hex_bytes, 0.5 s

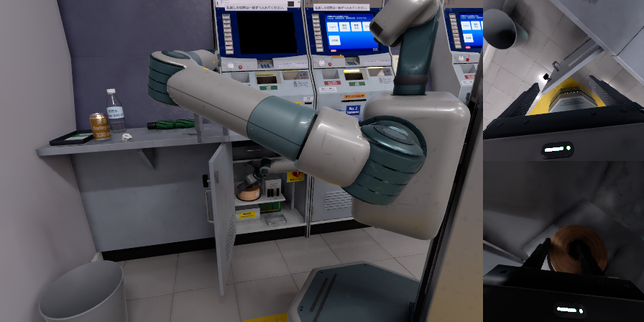R -12 641 1352, -49 73 47, 69 0 72, 67. L -109 195 883, 0 100 0, 58 0 81, 128. Camera 986, -1 32 95, 100 4 0

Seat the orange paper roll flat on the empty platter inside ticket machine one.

7FA7F466180080080070D7FF7FF800800800800000
